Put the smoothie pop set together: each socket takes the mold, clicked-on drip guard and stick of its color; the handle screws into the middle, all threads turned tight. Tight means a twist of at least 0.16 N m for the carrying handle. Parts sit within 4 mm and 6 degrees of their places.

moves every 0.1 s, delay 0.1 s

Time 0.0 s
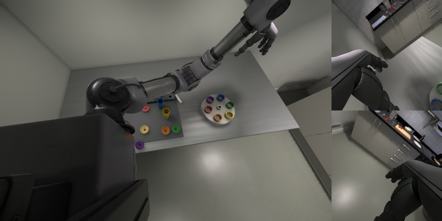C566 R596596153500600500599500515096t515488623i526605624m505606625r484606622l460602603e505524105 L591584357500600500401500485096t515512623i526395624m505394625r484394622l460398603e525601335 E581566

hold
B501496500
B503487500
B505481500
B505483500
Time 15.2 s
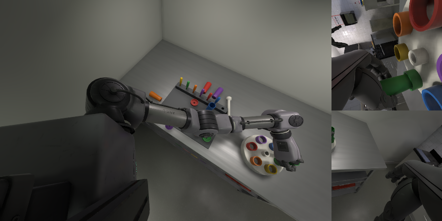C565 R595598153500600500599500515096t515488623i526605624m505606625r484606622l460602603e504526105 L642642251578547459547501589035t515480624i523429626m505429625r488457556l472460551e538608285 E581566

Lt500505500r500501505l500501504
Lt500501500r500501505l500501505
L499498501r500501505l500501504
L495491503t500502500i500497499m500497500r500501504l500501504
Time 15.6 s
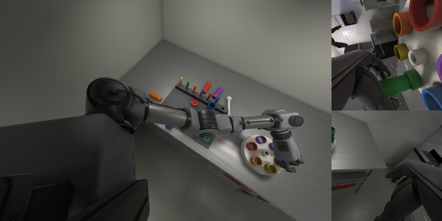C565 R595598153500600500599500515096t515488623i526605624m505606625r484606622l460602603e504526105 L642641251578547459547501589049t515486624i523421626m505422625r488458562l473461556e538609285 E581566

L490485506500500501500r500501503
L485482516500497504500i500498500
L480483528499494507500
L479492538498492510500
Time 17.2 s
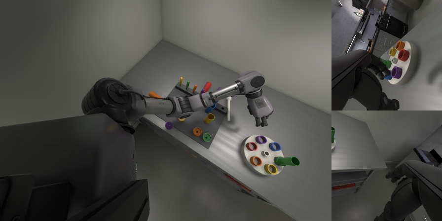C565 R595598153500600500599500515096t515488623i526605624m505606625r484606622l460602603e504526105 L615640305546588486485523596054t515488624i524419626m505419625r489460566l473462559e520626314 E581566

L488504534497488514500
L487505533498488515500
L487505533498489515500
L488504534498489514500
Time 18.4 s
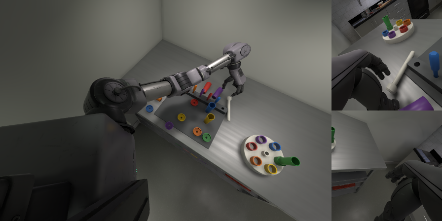C565 R595598153500600500599500515096t515488623i526605624m505606625r484606622l460602603e504526105 L596647352492598484431506572054t515488624i524419626m505419625r489460566l473462559e519611336 E581566

L494509516500497505500
L497507506
hold
hold
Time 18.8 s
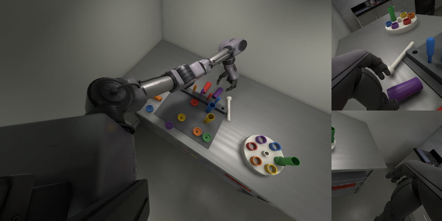C565 R595598153500600500599500515096t515488623i526605624m505606625r484606622l460602603e504526105 L592650361484597482426501567054t515488624i524419626m505419625r489460566l473462559e521604339 E581566

hold
L501506499
L500514499501499500500
L499520498
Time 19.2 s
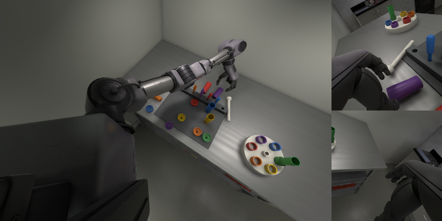C565 R595598153500600500599500515096t515488623i526605624m505606625r484606622l460602603e504526105 L592653361484597483426500567054t515488624i524419626m505419625r489460566l473462559e521605338 E581566

L499522498t500497500i500502500m500501500
L500518498t500494500i500505500m500505500
L500513499
L499507500t500495500i500505500m500505500
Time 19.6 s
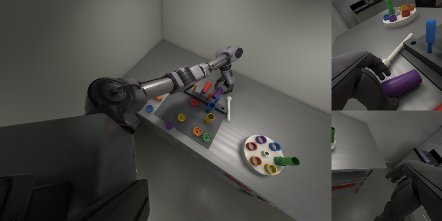C565 R595598153500600500599500515096t515488623i526605624m505606625r484606622l460602603e504526105 L592661360484597483426500567045t515483624i523423626m505423625r489460566l473462559e522606337 E581566

Lt500496500i499505500m500505500
Li499506500
Lt500497500i499506500m500504500
Lt500496500i499506500m500504500
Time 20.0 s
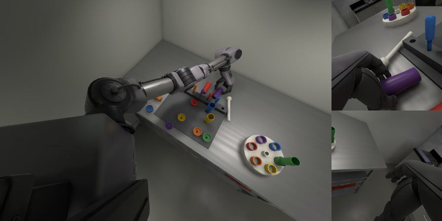C565 R595598153500600500599500515096t515488623i526605624m505606625r484606622l460602603e504526105 L592662360485597483426500567036t515479624i523429626m505428625r489460566l473462559e521606337 E581566

Lt500496500i499506500m500504500
Lt500501500i500501500m500504500
Lt500496499i500503499m500501500
Lt501488498i500506498m500503499r500500498l500500498
Lt502481496i499509498m500506498r500500497
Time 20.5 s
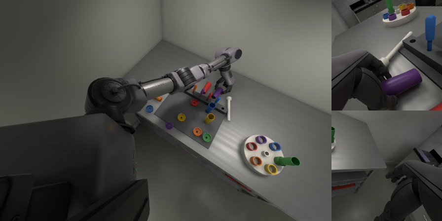C565 R595598153500600500599500515096t515488623i526605624m505606625r484606622l460602603e504526105 L592662360485597483426500567033t515479624i522432626m505431625r489460566l473462559e521606337 E581566

L500499500t502480495i499510497m500508497l500500497
L501491499501501498500t502480495i499511497m500509497r500500497
L502482496501502496500i499512497r500500497l500500498
L504477487502505492500l500500498
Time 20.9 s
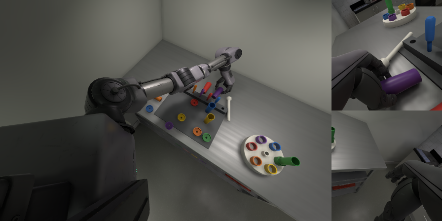C565 R595598153500600500599500515096t515488623i526605624m505606625r484606622l460602603e504526105 L592659360486598484426501568030t515477624i522432625m505431625r489460562l473462556e519609337 E581566

L507474477503507488500r500500497l500500498
L509477471504508486500
L510480470504509485500i499511497r500499497l500499498
L510483470503509484500
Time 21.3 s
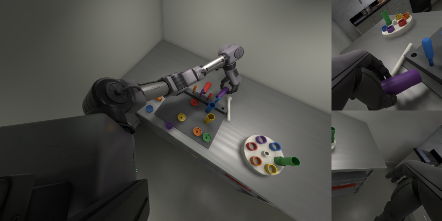C565 R595598153500600500599500515096t515488623i526605624m505606625r484606622l460602603e504526105 L596649350503600491435509575030t515477624i522432626m505431625r489460559l473462554e512618336 E581566

L510484471503509484500
L509486474504508485500r500499499l500499498
L509486475504508485500
L509488474504509485500
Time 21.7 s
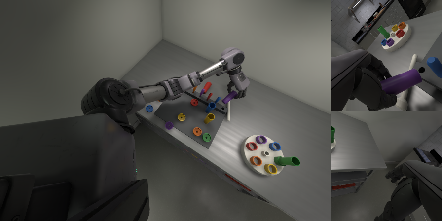C565 R595598153500600500599500515096t515488623i526605624m505606625r484606622l460602603e504526105 L601642338525597495448518584030t515477624i522432625m505431625r488458557l472461552e508624333 E581566

L509489474504509485500
L509490475504509484500
L508491475503509484500
L508492475503509485500
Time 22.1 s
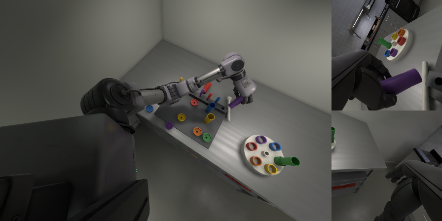C565 R595598153500600500599500515096t515488623i526605624m505606625r484606622l460602603e504526105 L605637328544590496463522590030t515477624i522432625m505431625r488458556l472460551e507628330 E581566

L509492475504509485500
L510494475504509485500
L510495475504508485500
L510496474504508485500
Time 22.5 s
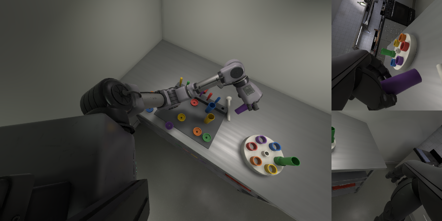C565 R595598153500600500599500515096t515488623i526605624m505606625r484606622l460602603e504526105 L610633316564576493483523596030t515477624i522432625m505431625r488458556l472460551e507632323 E581566

L510496473504509484500
L510497473504509484500
L511499473504509485500
L512500471504509485500
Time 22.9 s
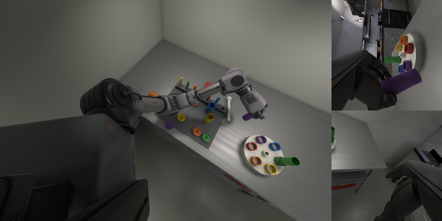C565 R595598153500600500599500515096t515488623i526605624m505606625r484606622l460602603e504526105 L615631304579560488500519598030t515477624i522432625m505431625r488458556l472460551e508635315 E581566

L512500471504508485500
L512501469505509484500
L513502468505509484500
L515501466504508485500
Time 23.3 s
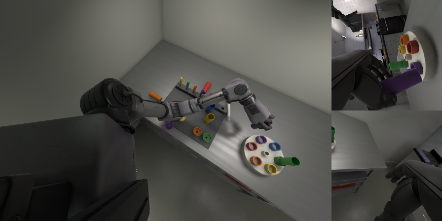C565 R595598153500600500599500515096t515488623i526605624m505606625r484606622l460602603e504526105 L621631291589541481517510598030t515477624i522432625m505431625r488458556l472460551e511637305 E581566

L514502467503507487500
L510504475502506490500
L506506485502504494500
L503505494
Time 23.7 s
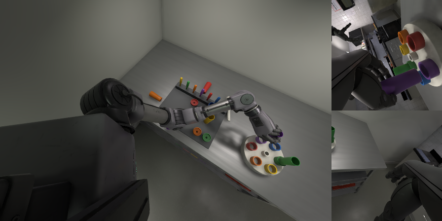C565 R595598153500600500599500515096t515488623i526605624m505606625r484606622l460602603e504526105 L626632278593526473527502596030t515477624i522432625m505431625r488458556l472460551e514636298 E581566

hold
hold
hold
L500501501
L500504501499500501500
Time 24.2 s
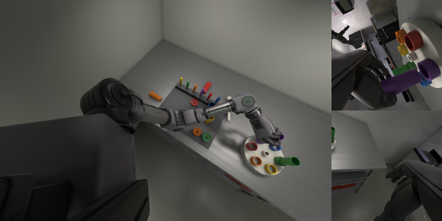C565 R595598153500600500599500515096t515488623i526605624m505606625r484606622l460602603e504526105 L627632277593525473528501596030t515477624i522432625m505431625r488458556l472460551e514636297 E581566

L500505500
L500506500499500501500
L500506500
L500506501499500500500
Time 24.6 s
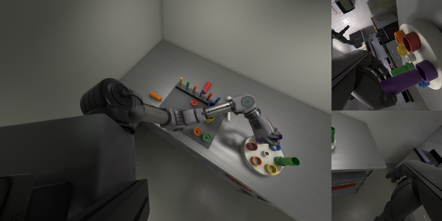C565 R595598153500600500599500515096t515488623i526605624m505606625r484606622l460602603e504526105 L627635277592526472528502596030t515477624i522432625m505431625r488458556l472460551e514636298 E581566

L500505500
L500505500
L500506500
L500506500
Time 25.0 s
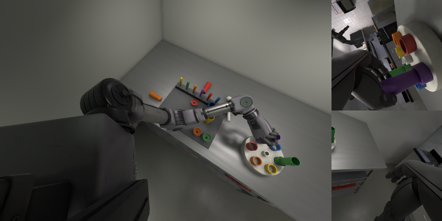C565 R595598153500600500599500515096t515488623i526605624m505606625r484606622l460602603e504526105 L627637277593526472528503596030t515477624i522432625m505431625r488458556l472460551e513636298 E581566

L500506500
L500506500
L500505500
L500505500
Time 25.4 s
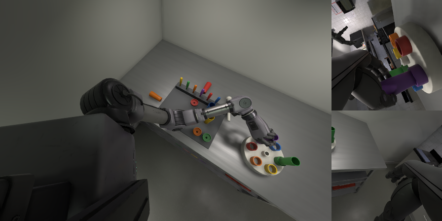C565 R595598153500600500599500515096t515488623i526605624m505606625r484606622l460602603e504526105 L627640277593526472528503596030t515477624i522432625m505431625r488458556l472460551e513637298 E581566

L500506500
L500506500
L500506500
hold
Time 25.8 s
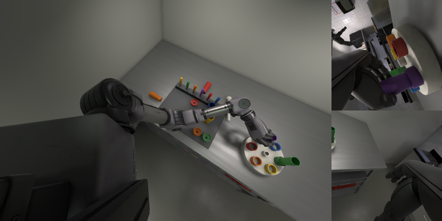C565 R595598153500600500599500515096t515488623i526605624m505606625r484606622l460602603e504526105 L627642277593525472528503596030t514477624i522432625m505431625r488458556l472460551e513637298 E581566

L499500500
Lt505481495r500499499l500499500
L500500500
hold
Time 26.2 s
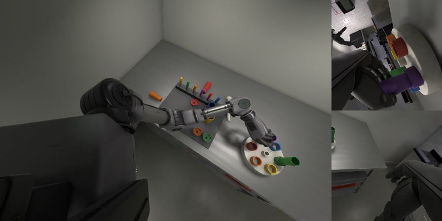C565 R595598153500600500599500515096t515488623i526605624m505606625r484606622l460602603e504526105 L627642277593526472528503596030t515477624i522432625m505431625r488457556l472460551e513637298 E581566

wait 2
L499500500t502488498i499507499m500505499
Lt500498500i500501500m500501500
Lt500501500i500499500m500499500
hold
Lt501500500i500499500m500499500
